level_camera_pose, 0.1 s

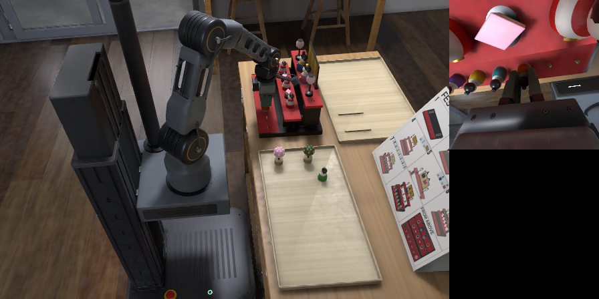R 97 900 1116, 0 100 1, 2 1 -100, 17. Base. Camera 962, -4 72 70, 100 6 0
R524725529500600501502501400017 B500500500

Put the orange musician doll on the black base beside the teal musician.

R524726529500600501502501400011
